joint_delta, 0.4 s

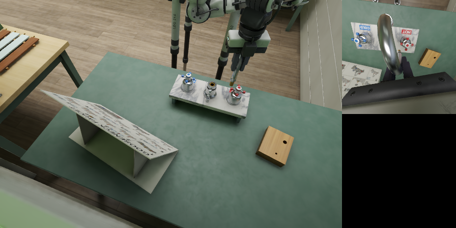R joints -96 106 64 116 65 105 135, 560 220 268, 2 2 -100, -32 95 1, 18. Torso joints 587. Base. Camera 1085 178 719, -51 -19 -84, -35 94 0

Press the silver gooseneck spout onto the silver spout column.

R522484473589467490548484 T501 B500500500
